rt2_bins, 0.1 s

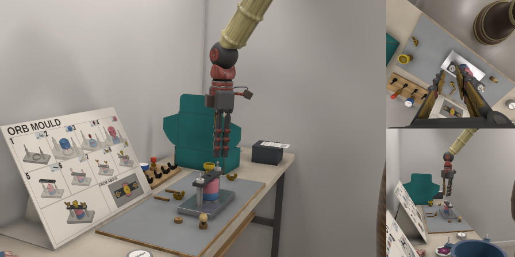R 692 87 984, 2 -1 -100, -93 37 -2, 31. Camera -197 811 1259, 80 -57 -19, -57 -82 4

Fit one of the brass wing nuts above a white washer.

0 134 120 132 128 127 131 207
